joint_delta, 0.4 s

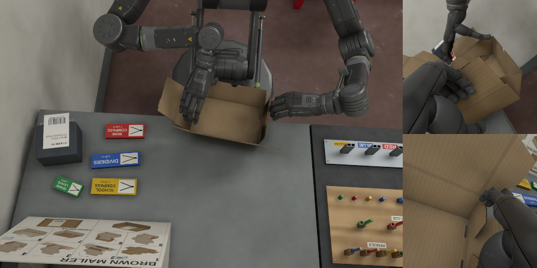R joints 70 32 -74 124 32 -106 101, 454 -90 824, 4 11 -99, 92 -38 0, 96, tips 15 -36 107, 21 130 107, 4 130 108, -13 131 104, -31 124 85. L joints 52 32 -25 85 99 -95 -63, 489 150 857, -5 -31 -95, 13 94 -31, 42, tips 15 -19 124, 21 -76 126, 4 -75 125, -13 -76 122, -27 -78 109. Torso joints 209. Base. Camera 1062 -107 1920, -41 1 -91, -4 100 3

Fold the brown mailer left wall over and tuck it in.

R487500475519477499524500t500500499i500500501m500499500r500500500l500501499 L499499499498499500498501t500500500i500500500m500500500r500500500l500500500 T501 B500500500
